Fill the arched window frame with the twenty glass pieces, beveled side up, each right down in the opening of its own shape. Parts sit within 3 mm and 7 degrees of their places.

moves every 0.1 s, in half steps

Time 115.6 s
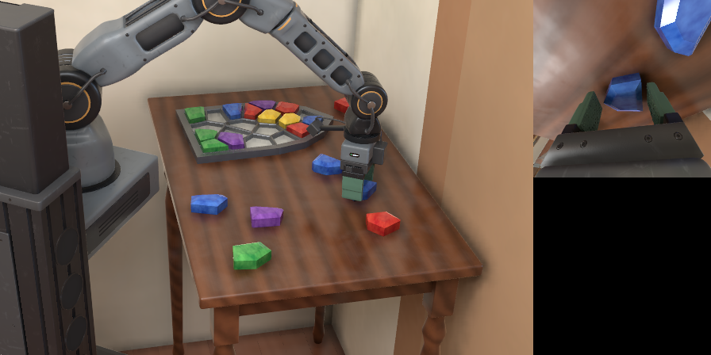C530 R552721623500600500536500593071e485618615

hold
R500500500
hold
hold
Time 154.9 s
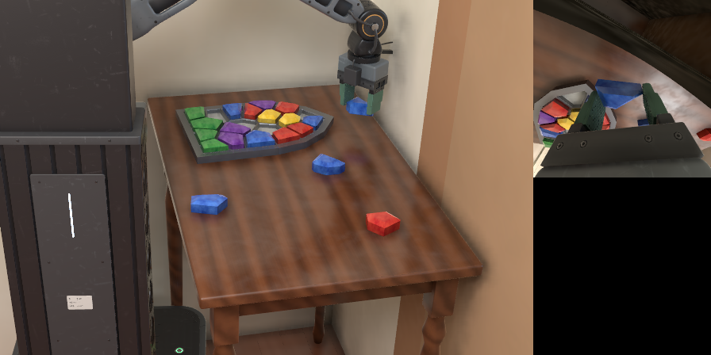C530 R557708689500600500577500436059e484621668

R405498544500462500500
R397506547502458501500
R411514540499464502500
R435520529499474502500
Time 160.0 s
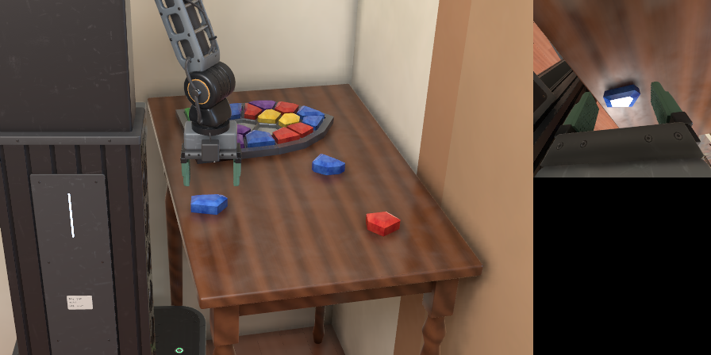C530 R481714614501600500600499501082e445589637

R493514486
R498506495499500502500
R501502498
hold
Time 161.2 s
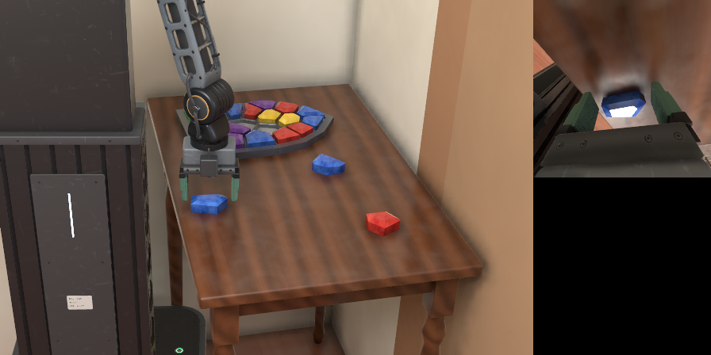C530 R481720614500600500600500501082e451593632

hold
hold
hold
hold
hold
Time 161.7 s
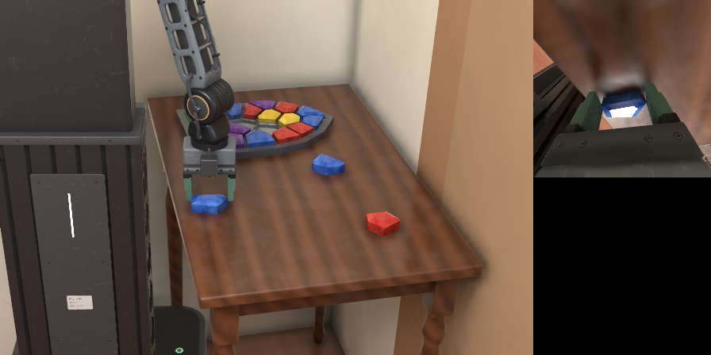C530 R481720614500600500600500501067e451593632

R501494498
R500486500
R500468500
R499452502
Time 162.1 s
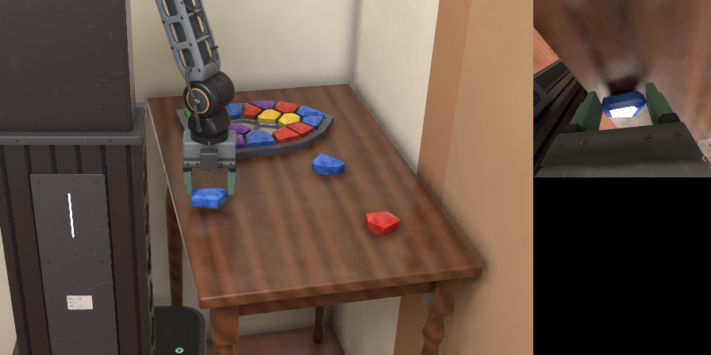C530 R481715613500600500600500501067e448591634

R501444509500502500500
R502446520500508500500
R506462546500520500500
R512480573500532500500
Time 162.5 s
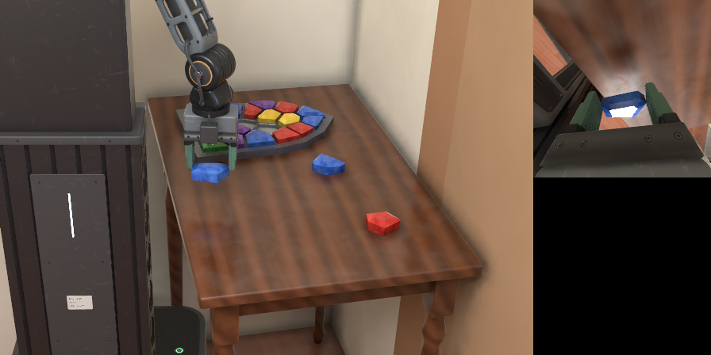C530 R482706619500600500600500494067e438586642

R520492600500544500500
R524498617503552499500
R522500627503556499500
R516500631503556499500
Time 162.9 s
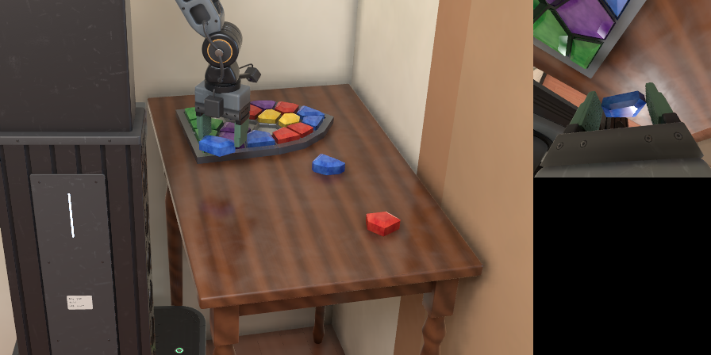C530 R487705646500600499588500453067e437585649

R504500632503556499500
R495500633503556499500
R494500632504556500500
R497502629504556500500
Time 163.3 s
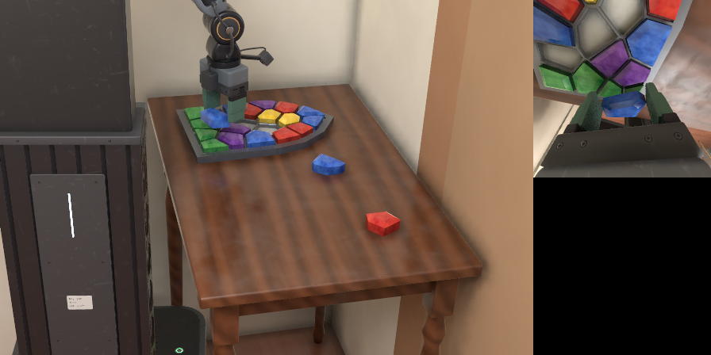C530 R486705674500600499561499421067e438586657

R499510624503556499500
R502518616502552501500
R503524595504540502500
R504528567504528502500
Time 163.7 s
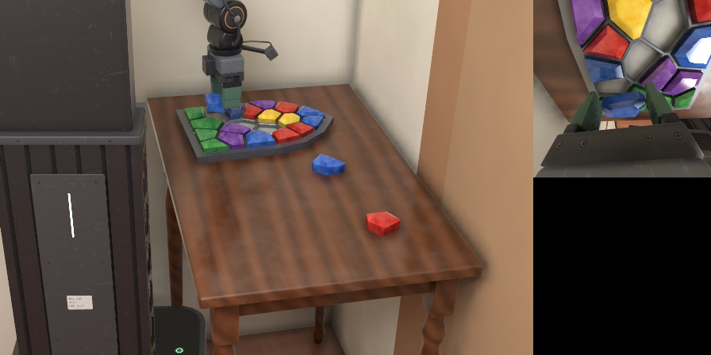C530 R486708695500600499534499406067e444589668

R504522536502516501500
R502514516
R500506504501502498500
hold
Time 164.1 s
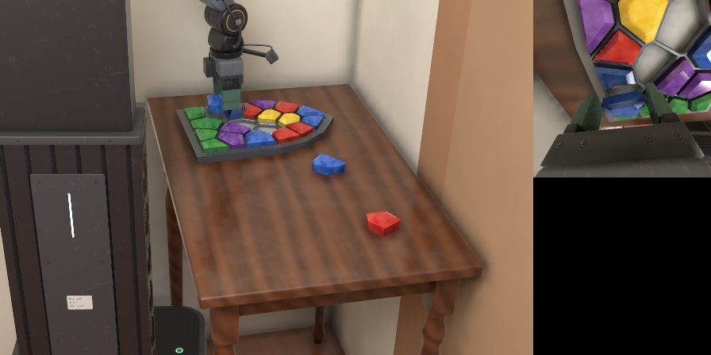C530 R486712700500600500527500404067e447591672

hold
hold
R500502500
R500506500
R500510500
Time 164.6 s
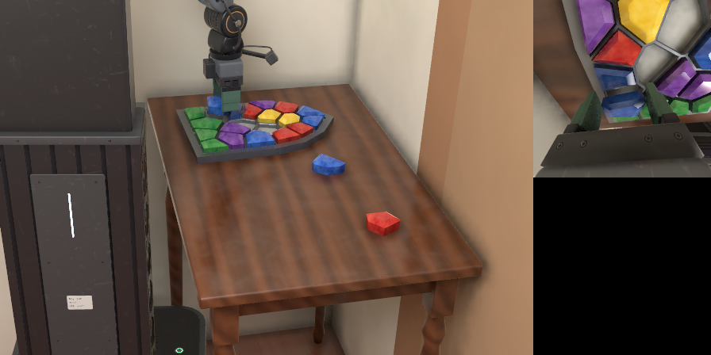C530 R486713700500600500527500404067e448591672

R500510500
R500510500
R500510500
R500510500
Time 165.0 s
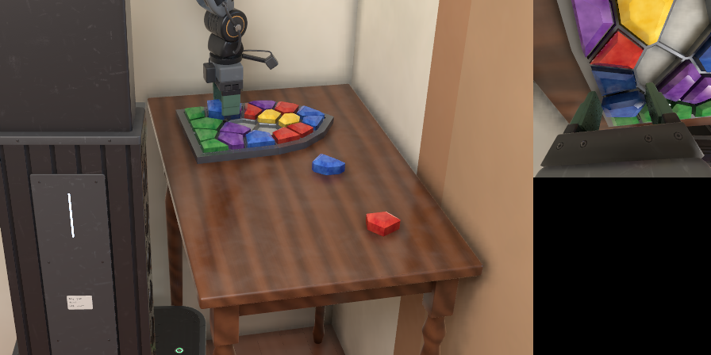C530 R486715700500600500527500404067e449593673

R500508500
R500508500
R500508500
R500506500
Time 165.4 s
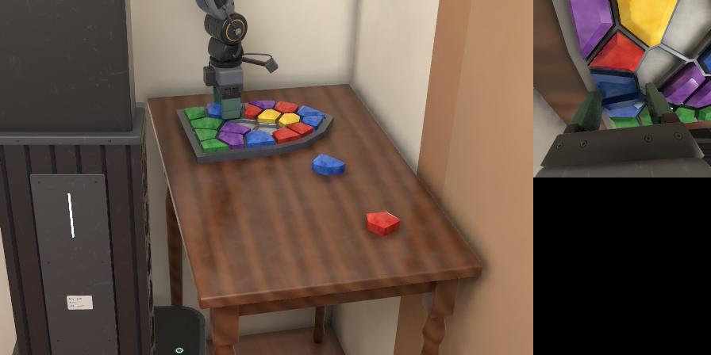C530 R486717700500600500527500404067e451594674

R500504500
R500502500500500500510
R500500500500500500504
R500500500
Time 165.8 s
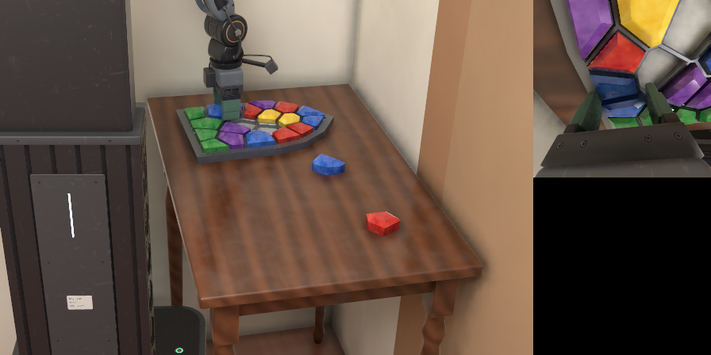C530 R486718700500600500527500404068e451594675

hold
hold
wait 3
R500494500
R501486498500500500495
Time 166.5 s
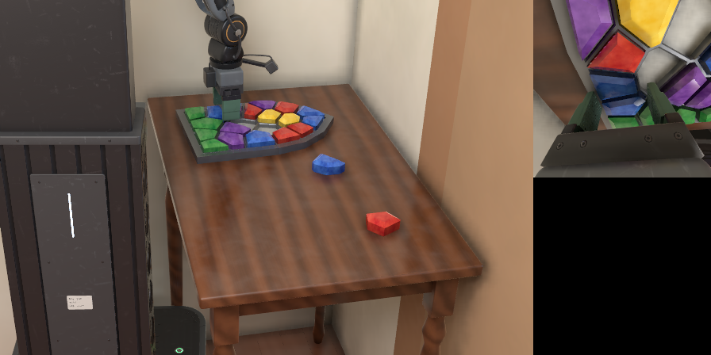C530 R486717700500600500527500404071e451594674

R505472493
R512462483
R527462462
R544470438
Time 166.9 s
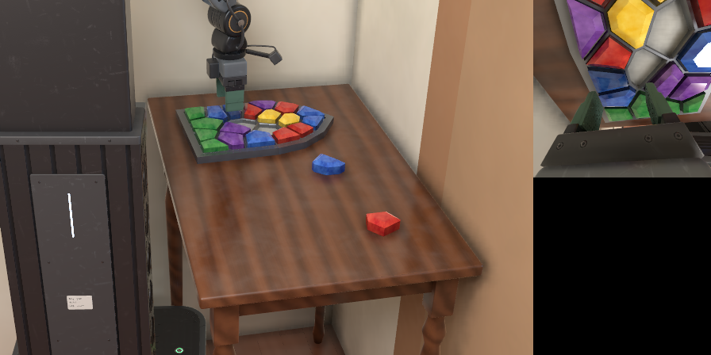C530 R489710696500600500527500404066e447591669

R560484417499502502500
R568494403
R573500394
R574500393
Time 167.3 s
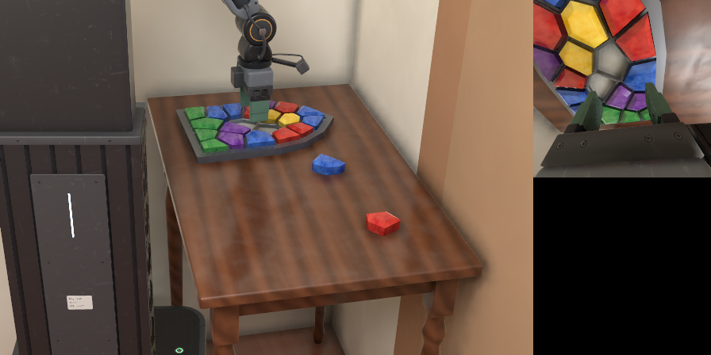C530 R504708676499600501526501403066e452591661

R576500393
R576500393
R577500391496502498500
R577500391
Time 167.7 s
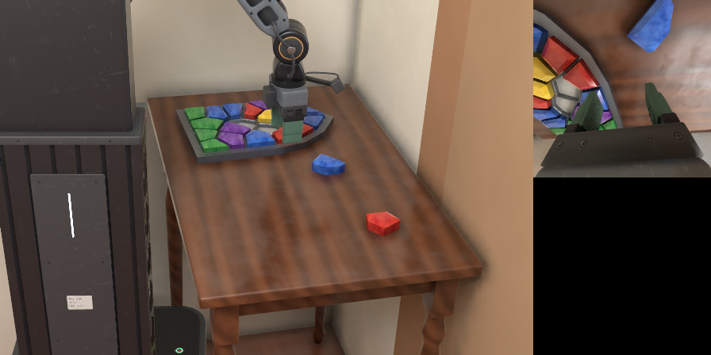C530 R520708653500600501526501403066e462596652

R576502393
R576502393
R576500393
R576500393
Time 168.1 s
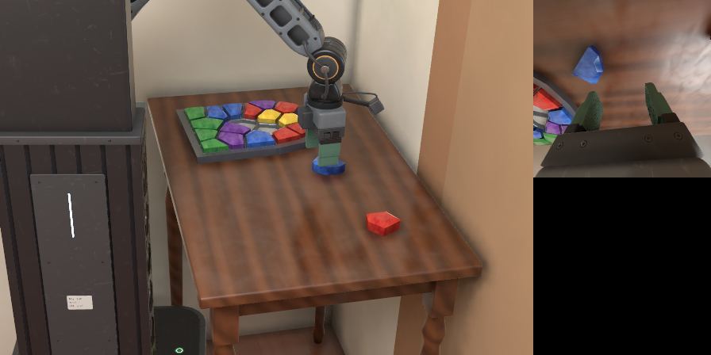C530 R537708630500600500525500403066e471604642

R576502393498502499500
R576504393
R573510396
R569520404
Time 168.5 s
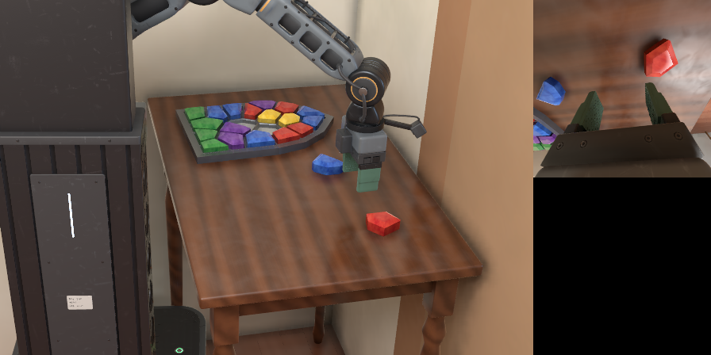C530 R553708607500600500525500403066e481619631

R556530424
R541534446
R522526468
R510518487
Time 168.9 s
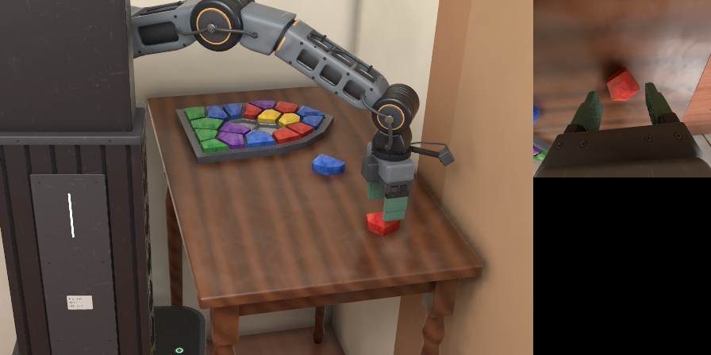C530 R562714594500600500525500403066e488635624

hold
R502502501500502500500
hold
hold
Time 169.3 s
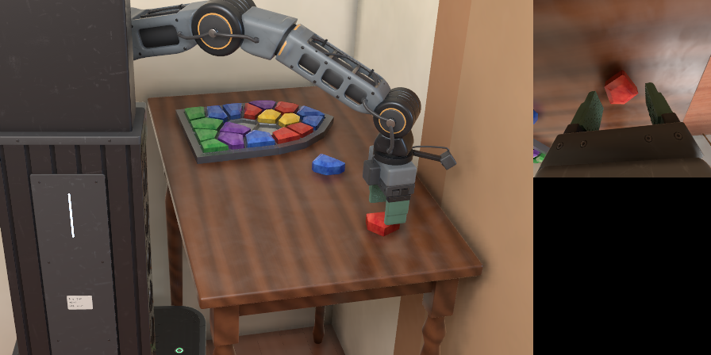C530 R562715594500600500524500403066e488636623

R499508502
R497516501
R497520501
R500520500
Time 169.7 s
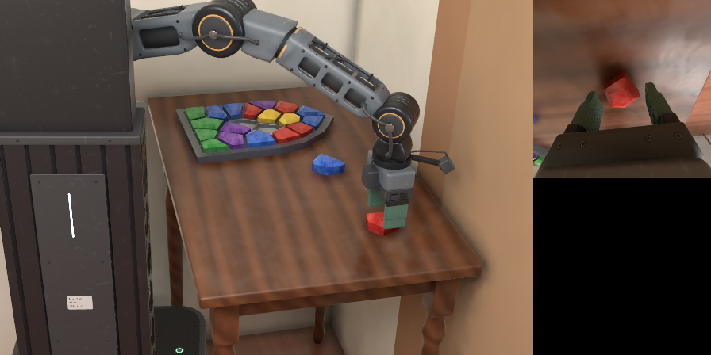C530 R562718594500600500524500403066e488637623

R500518500
R500512500500500500478
hold
hold
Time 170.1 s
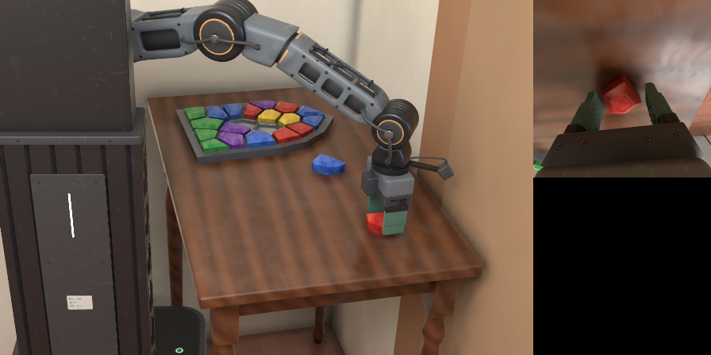C530 R562721594500600500524500403066e489639623

R500500500
hold
hold
R500498500
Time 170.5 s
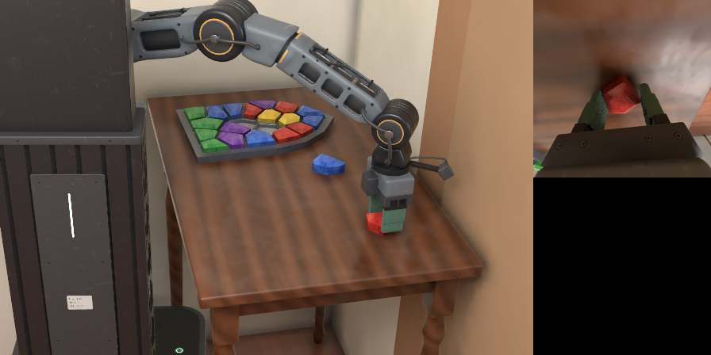C530 R562721594500600500524500403052e489639623

R500494500
R500484500
R500462500
R499444502
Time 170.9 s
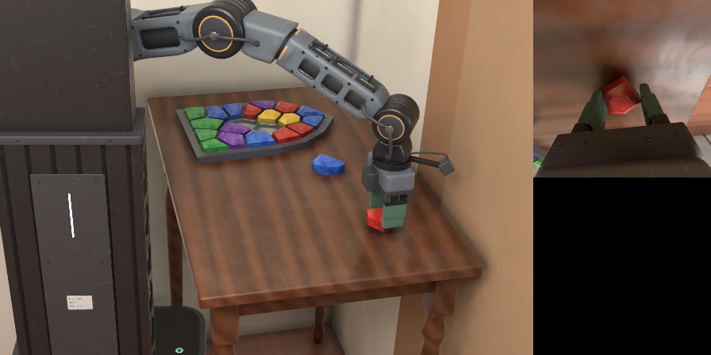C530 R562717594500600500524500403052e488637623

R493440512500508500500
R485446526500520500500
R470464550500542500500
R454484576500562500500
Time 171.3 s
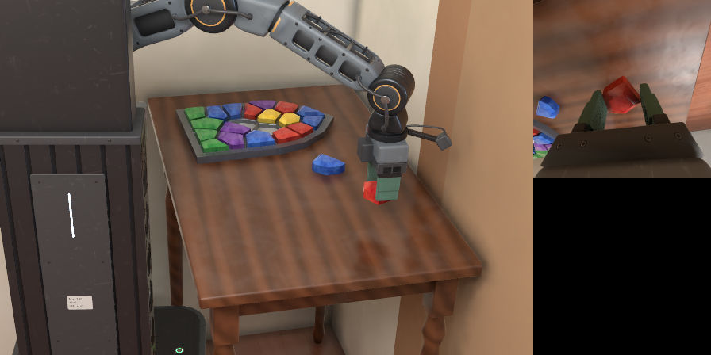C530 R559706600500600500507500400052e484625627

R444494596502576501500
R437498606502586501500
R434500609502590501500
R433500611502590501500
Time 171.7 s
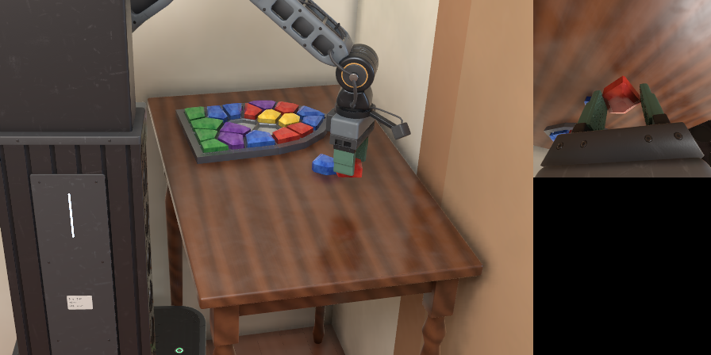C530 R545706622500600500447500415052e476609638

R435498611503592499500
R435500611503592499500
R435500611502592501500
R435500611502590501500
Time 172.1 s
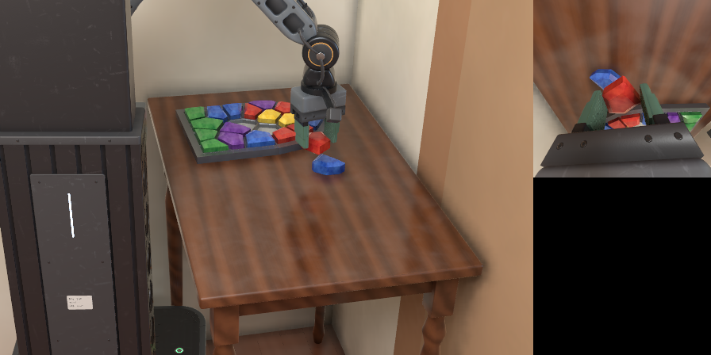C530 R531706646500600500405500468052e467599649

R436500610502590501500
R436500610502592501500
R438504609502590501500
R440512605503584499500
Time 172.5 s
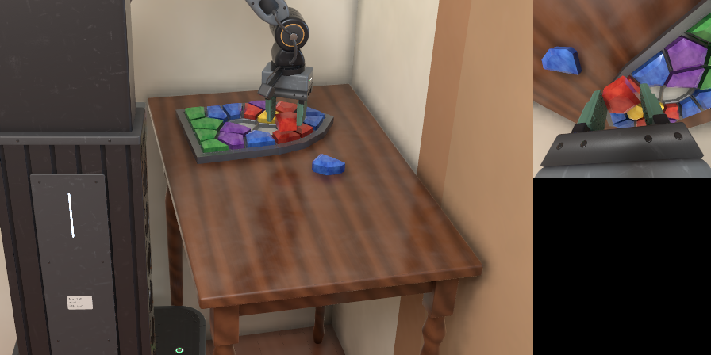C530 R517706669500600500406500535052e458594659

R450522585503570499500
R464528563502552501500
R480524537502530501500
R493514517500512500500
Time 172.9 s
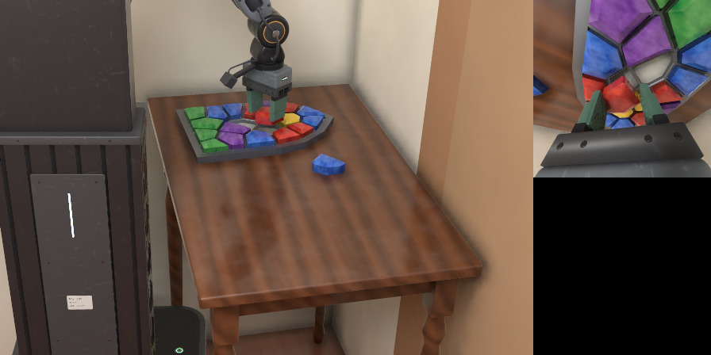C530 R508711683500600500428500569052e457594665

hold
hold
hold
hold
R500502500
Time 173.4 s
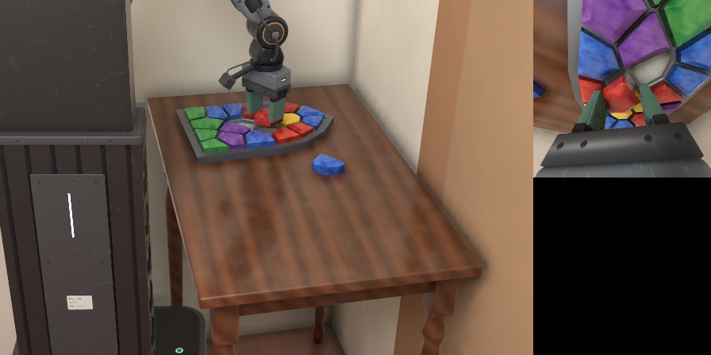C530 R508712684500600500429500570052e458595666

R500506500
R500508500
R500508500
R500508500
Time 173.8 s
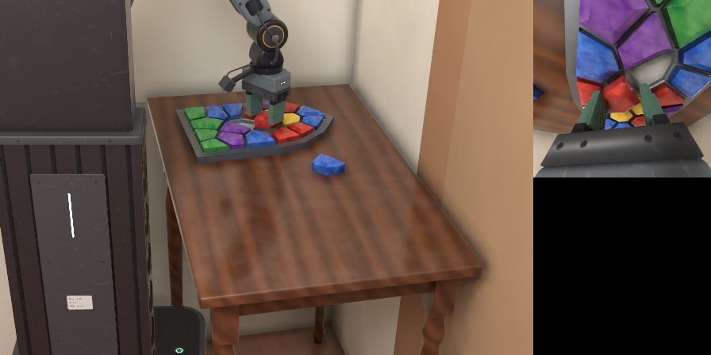C530 R508714684500600500428500570052e459596666

R499510502
R499510502
R500508500
R500508500
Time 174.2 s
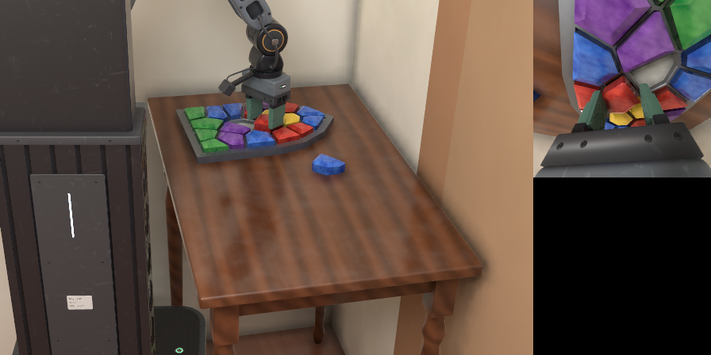C530 R508716684500600500428500570052e460597667

R500508500
R500506500
hold
R500502500500502500510
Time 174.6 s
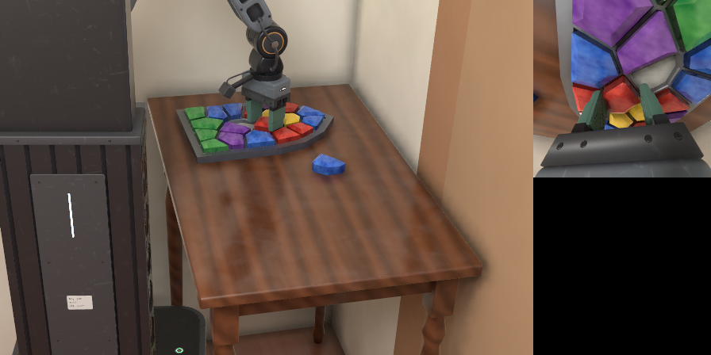C530 R508717684500600500429500570052e461597667

R500502500500502500504
hold
hold
hold
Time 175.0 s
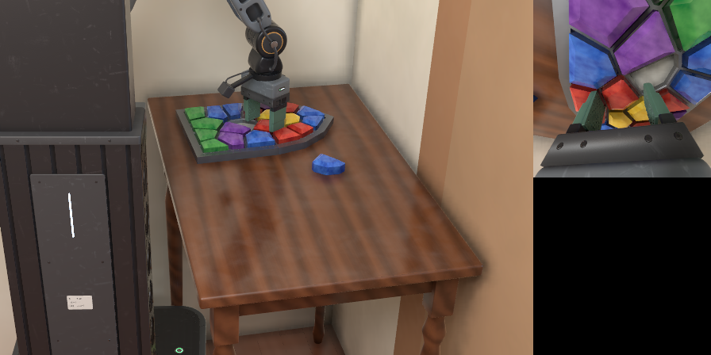C530 R508717684500600500429500571060e461597667

hold
hold
hold
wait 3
R500494500
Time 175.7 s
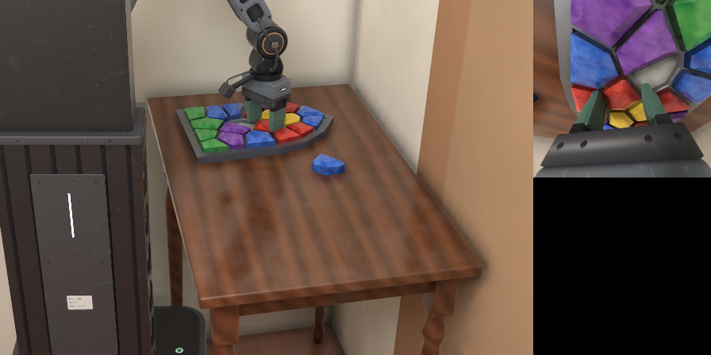C530 R508717684500600500429500570056e461597667

R500488500500500500519
R505476493
R516466483500496500500
R537470464500490500500
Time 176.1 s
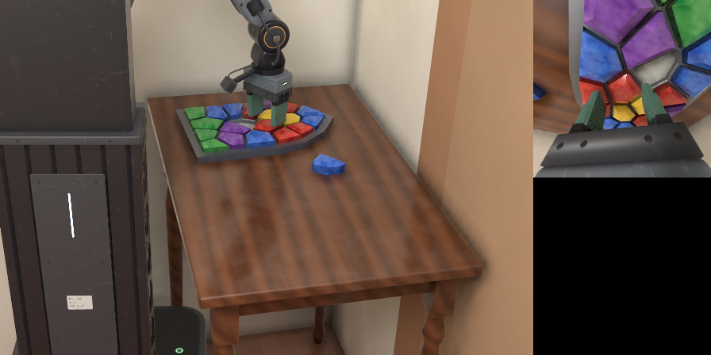C530 R509713683500600500429500570056e459595665

R559482443500486500500
R578492425499484502500
R587498413499480502500
R591504410500478500500
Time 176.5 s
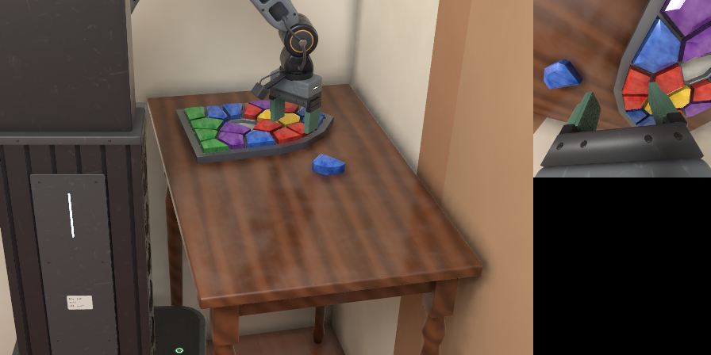C530 R525710667499600500420499560075e466599658

R587510413498480499500
R569518430498484499500
R550524450498488499500
R529520473
